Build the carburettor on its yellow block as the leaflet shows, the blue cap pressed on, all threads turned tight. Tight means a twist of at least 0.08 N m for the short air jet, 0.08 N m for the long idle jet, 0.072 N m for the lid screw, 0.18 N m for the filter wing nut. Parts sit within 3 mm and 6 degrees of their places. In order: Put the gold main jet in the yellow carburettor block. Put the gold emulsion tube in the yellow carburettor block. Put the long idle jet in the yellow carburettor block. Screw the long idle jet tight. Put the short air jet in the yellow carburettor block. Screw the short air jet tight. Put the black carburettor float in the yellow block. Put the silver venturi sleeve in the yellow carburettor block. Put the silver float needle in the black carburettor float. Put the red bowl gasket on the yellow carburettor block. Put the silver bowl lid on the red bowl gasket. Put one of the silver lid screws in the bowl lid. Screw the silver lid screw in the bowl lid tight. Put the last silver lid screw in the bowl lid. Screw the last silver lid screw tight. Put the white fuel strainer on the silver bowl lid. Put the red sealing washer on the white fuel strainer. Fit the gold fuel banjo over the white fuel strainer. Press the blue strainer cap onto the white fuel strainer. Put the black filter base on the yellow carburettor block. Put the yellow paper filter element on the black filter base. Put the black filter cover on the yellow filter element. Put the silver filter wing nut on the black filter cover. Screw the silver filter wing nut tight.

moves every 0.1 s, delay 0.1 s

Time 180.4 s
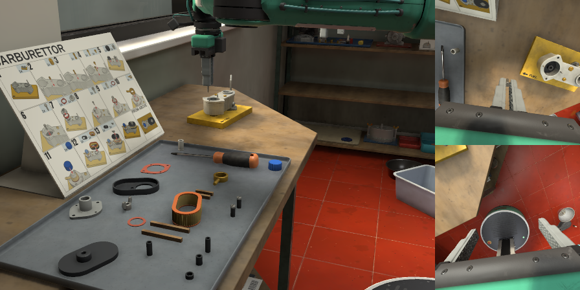C520 R580533594500600500560501580110e653489652 L492561558500600500536500593008e510502466

L508502552501508501500
L507507547501507501500
L505515532501505500500
L503519516501503500500
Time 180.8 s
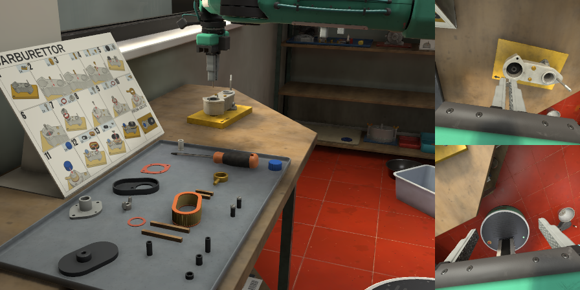C520 R580533594499600499560501580110e653489652 L495564578500600501546499589008e513504486

L501515504
L500507499
L500503498
L501502499
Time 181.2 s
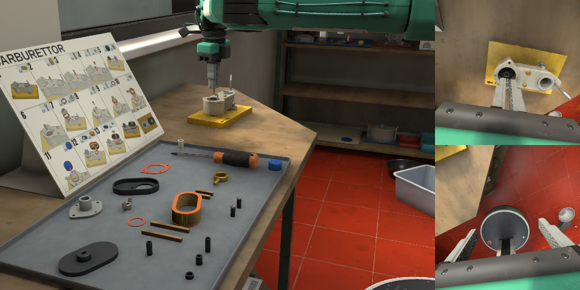C520 R580533594499600499560501580110e653489652 L495569580500600502547499588008e514506487

hold
L501500499
hold
hold
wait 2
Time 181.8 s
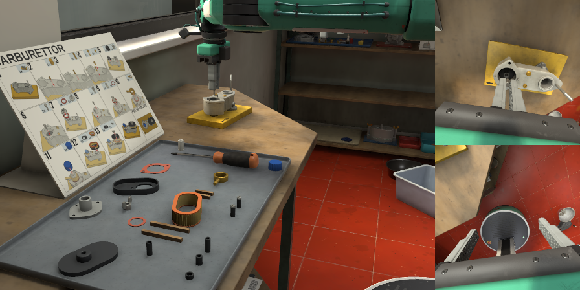C520 R580533594499600499560501580110e653489652 L495570580500600502547499588008e514507487

L500499499
L500499498
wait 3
L501501499
L500503499499501501500
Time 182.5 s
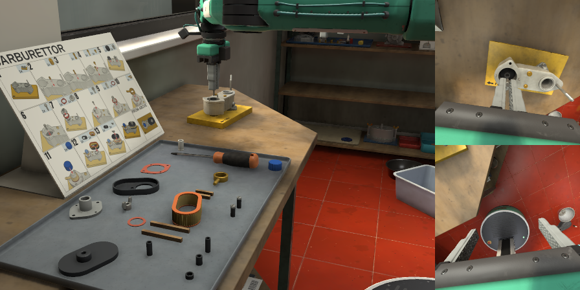C520 R580533594499600499560501580110e653489652 L495570579500600502547499588008e513507487

L499504499
L500504499500500501500
L501504499
L501504499
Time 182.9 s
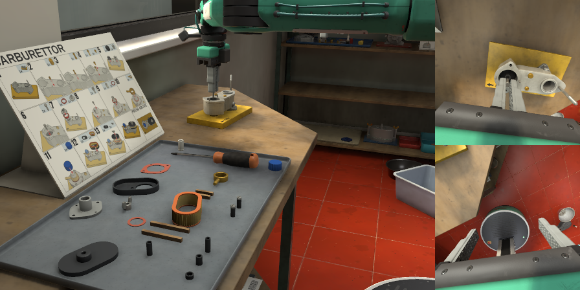C520 R580533594499600499560501580110e653489652 L495572579499600501547500588008e514508487

L500504499
L500504499
L501504499e501500505
L501504499
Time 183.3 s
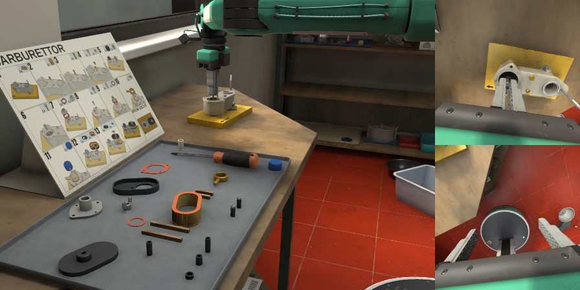C520 R580533594499600499560501580110e653489652 L494574579499600501547500588008e514509487

L501503500
L501504499
L501504499500500500510
L500503499500500500507
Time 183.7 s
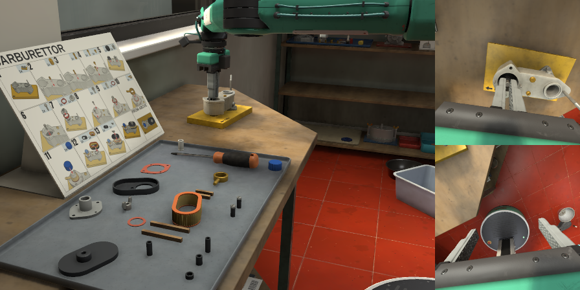C520 R580533594499600499560501580110e653489652 L495576579499600501547500588008e514509488

hold
hold
hold
hold
L501491499
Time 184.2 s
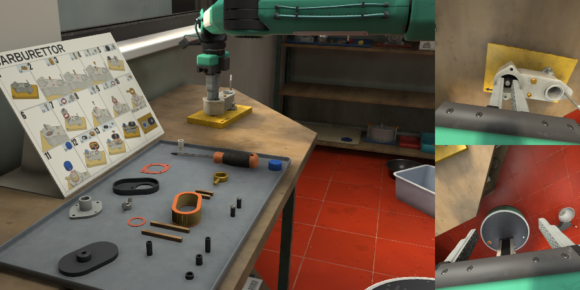C520 R580533594499600499560501580110e653489652 L494577579499600501547500588015e514509488

L501483497
L497478487500498500500
L492478474500497500500
L488484463500496500500
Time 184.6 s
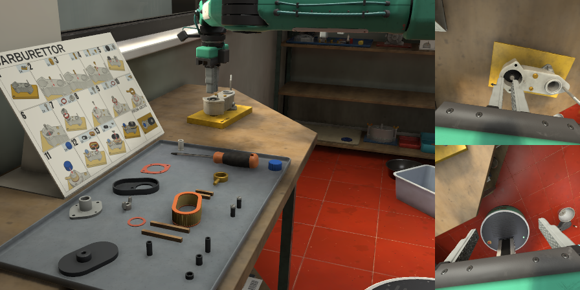C520 R580533594499600499560501580110e653489652 L493569574499600501545500589015e512505481

L485493455500496500540e493494462
L484498452500496500540
L485499452500496499540
L485500452500496499526
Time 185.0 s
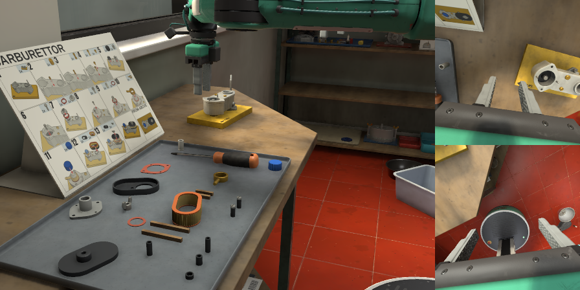C520 R580533594499600499560501580110e653489652 L486567553499600501539500592061e509504462

L485500452500495500500
L485501452499495500500e502498464
L485503452499496500500
L485504453500496500500
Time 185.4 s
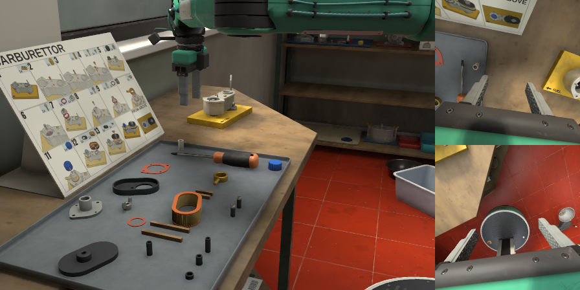C520 R580533594499600499560501580110e653489652 L478568532499600501533500594068e510504444

L485506452500496500500
L485506452500496500500
L485507453500496499500e507502470
L486508454499495499500e508500473
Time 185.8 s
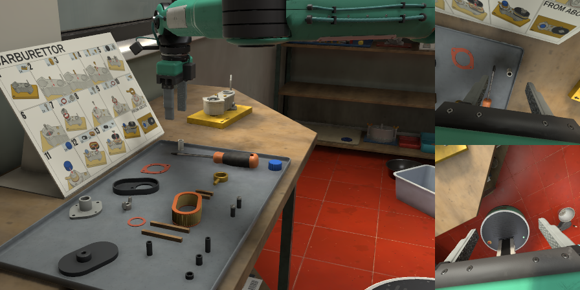C520 R580533593500600499560501580110e653489652 L472571514499600501528499596068e513506431

L485508454499495500500
L486510456500496500500
L488514459500496500500
L491517471
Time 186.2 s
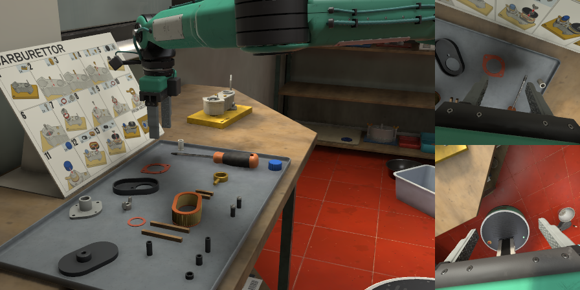C520 R580533593500600499560501580110e653489652 L465577492500600501520499598068e518507416

L495517484500498501500
L499512494
L501505499
L502501500
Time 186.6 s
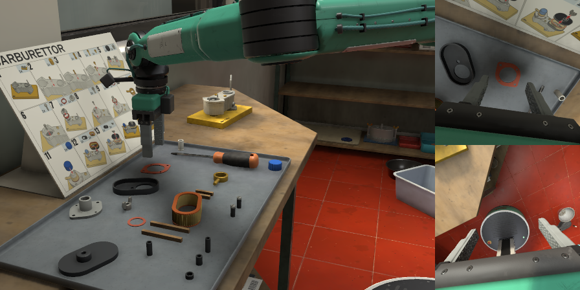C520 R580533594500600499560501580110e653489652 L463583488499600501519499598068e519509414

L501500500
hold
hold
hold
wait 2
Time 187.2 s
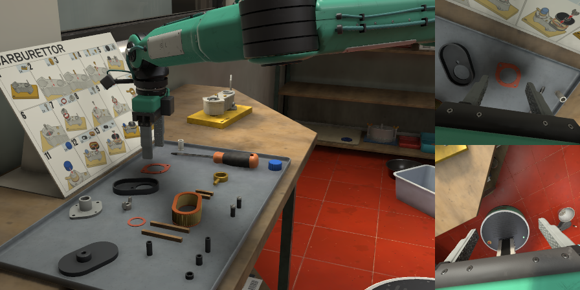C520 R580533593500600499560501580110e653489652 L463583488499600501519500598068e519509414

L502498501
L502498502
hold
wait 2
L502506500
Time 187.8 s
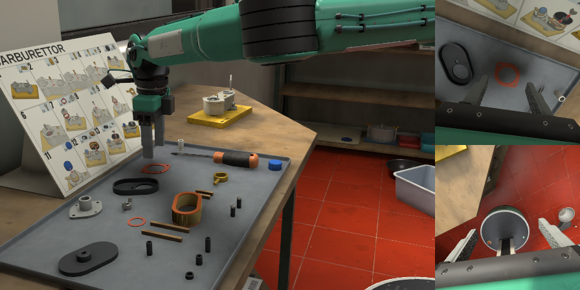C520 R580533593500600499560501580110e653489652 L463583488499600501519500598068e519509414

L502513500
L502516500
L502515500499500499500e497502507
L502512500
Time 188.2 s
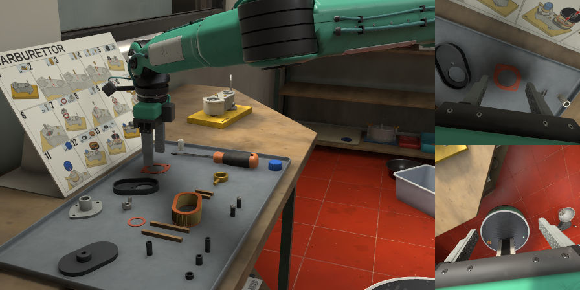C520 R580533593500600499560501580110e653489652 L463588488499600501519500598068e519511415

L501508500
L502505499
L501503500
L501502500
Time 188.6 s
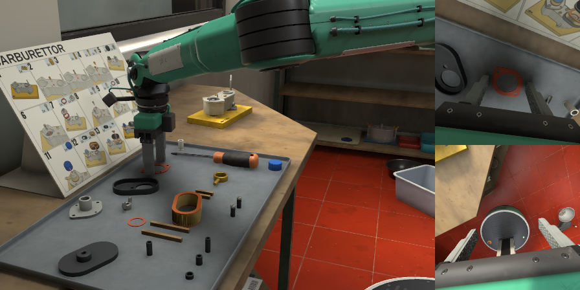C520 R580533593500600499560501580110e653489652 L463593488500600500519500598068e518512417

hold
L501501500
L501501500500500500486
hold
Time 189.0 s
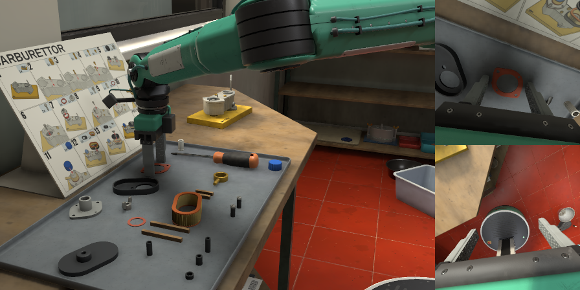C520 R580533593499600500560501580110e653489652 L463593488500600500519500598067e518512417

hold
hold
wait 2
L501495499
L501489499
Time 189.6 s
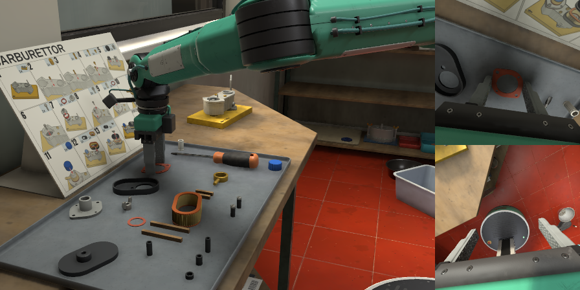C520 R580533594500600499560501580110e653489652 L463593488500600500519500598056e518512416

L501479500
L502472502500501501500
L506469511500506500500
L509469523500511500500
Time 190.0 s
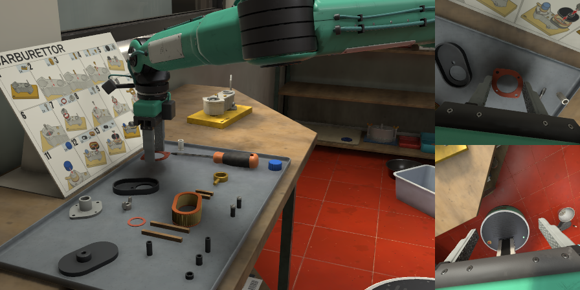C520 R580533593500600500560501580110e653489652 L464582490500600500522500597056e519509415

L512473535500513500500e491490520
L515477543500514500500
L517481546499515500500
L518484546500516500500
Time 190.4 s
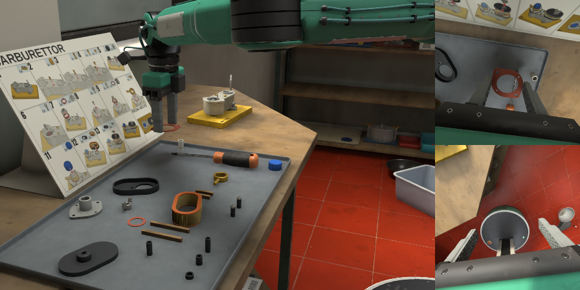C520 R580533594500600500560501580110e653489652 L469573505500600500540500592056e516506422

L518484547500516500500
L517485547500515500500e491493538
L517486548501515500500
L517488548501515501500
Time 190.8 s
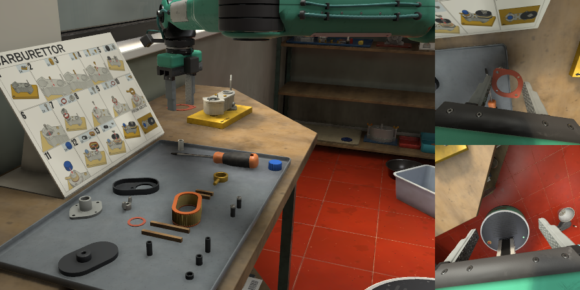C520 R580533594500600499560501580110e653489652 L477566528500600500563500578056e511503441

L518490548500515501500
L518493548500515500500e497496544
L518495549500515500500
L518497549500515500500
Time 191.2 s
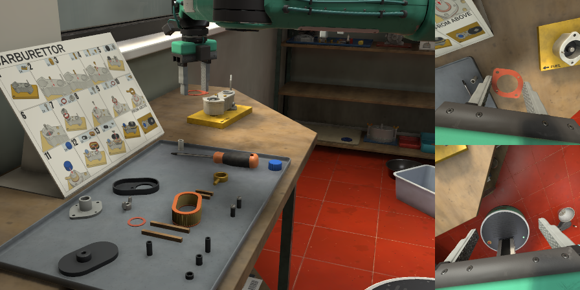C520 R580533594500600499560501580110e653489652 L484564547499600500578500563056e509502454

L518499549500516500500
L517500548501516501500
L517504547501515501500e508504547
L516509543501513500500e510503543
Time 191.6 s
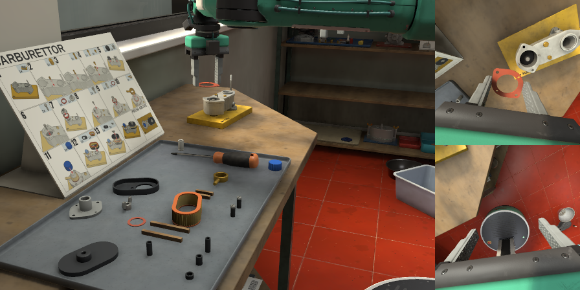C520 R580533594500600499560501580110e653489652 L491564569499600500590501543056e511503474

L511515529501510500500e507509531
L506519513500506501500
L502514503
L501507499
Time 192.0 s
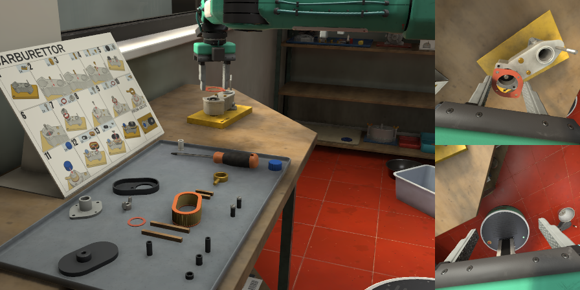C520 R580533594500600499560501580110e653489652 L495571580499600500595501531056e514506488

L500502499501500500500
L500501499
hold
L501500499
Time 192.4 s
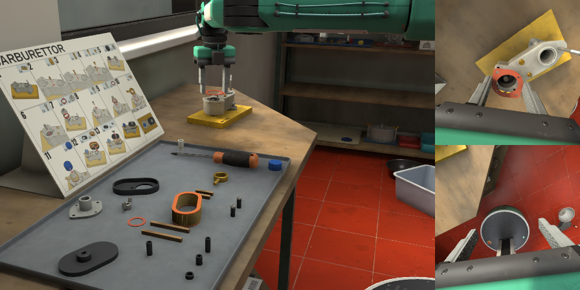C520 R580533594499600499560501580110e653489652 L495572580499600501595501531056e514508488

hold
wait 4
L500500498
hold
hold
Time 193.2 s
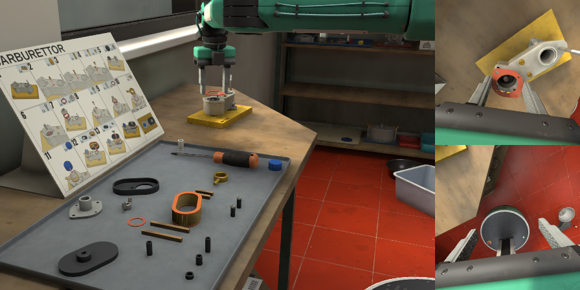C520 R580533594499600499560501580110e653489652 L495573580499600501595501531056e514508487

hold
L501500499500501500500
L500502499500503500500
L500503500500503500500
L501504500
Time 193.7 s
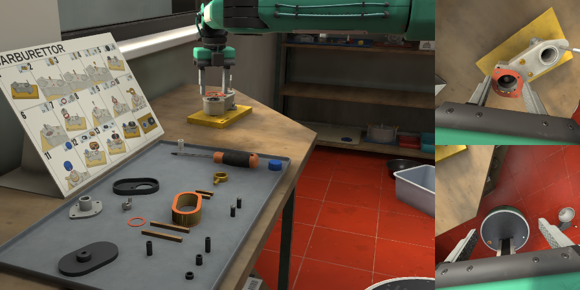C520 R580533594499600499560501580110e653489652 L495574579499600501596501528056e514508488

L501504499
L501503499
L501503499
L501504499
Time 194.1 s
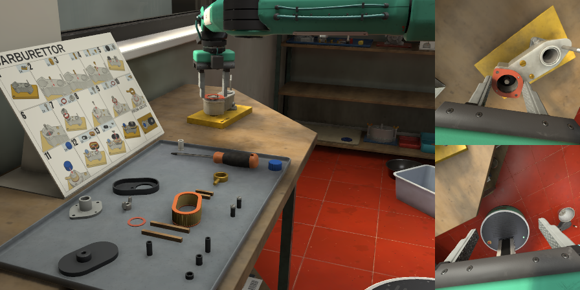C520 R580533594499600499560501580110e653489652 L495576580499600501596501528056e514509488

hold
L501500499
hold
hold
L501499499500500500507
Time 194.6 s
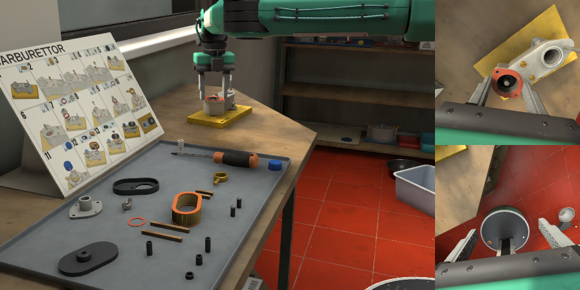C520 R580533594499600499560501580110e653489652 L495577580499600501596501528056e514510488

hold
hold
hold
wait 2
L500491499
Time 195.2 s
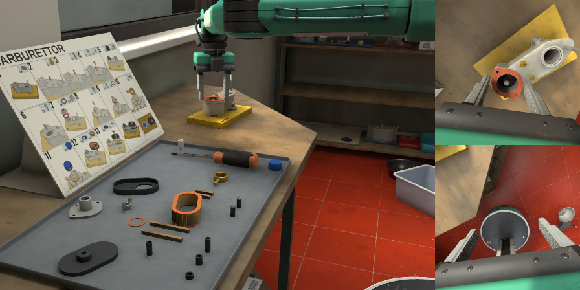C520 R580533594499600499560501580110e653489652 L495577580499600501596500528063e514510488

L499483497500499500500
L495478486500495500500
L491478472500489500500e493488477
L485485460500486500500e492491467
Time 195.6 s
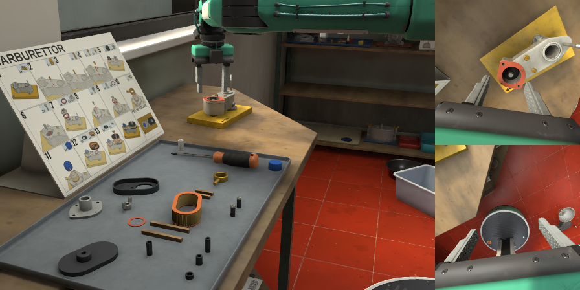C520 R580533594499600499560501580110e653489652 L493569574499600501593501536063e512506481

L482493453500485500469e493495461
L481499450500485499500e494499460
L481499450500485499500
L482499450499485500500
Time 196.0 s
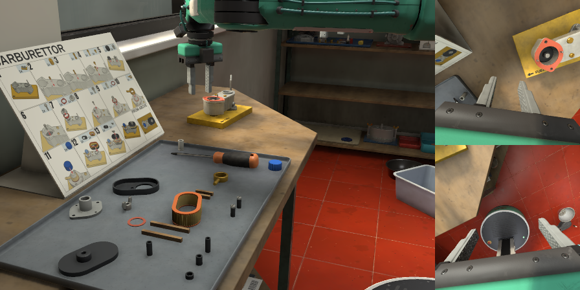C520 R580533594500600499560501580110e653489652 L484567553499600501583500556032e509504462

L482500450499484500500
L481500451500484500500e502501463
L481500450500485500500e504500462
L482501450500485500500e505500465
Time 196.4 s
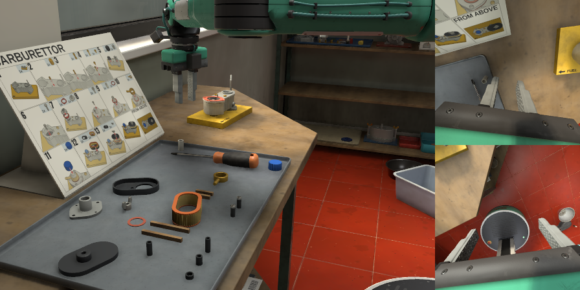C520 R580533594500600499560501580110e653489652 L475568530499600501567500574032e510504443

L482502450500485500500e506501467
L481502451500485500500e507500470
L481502451499484500500
L482502450499484500500
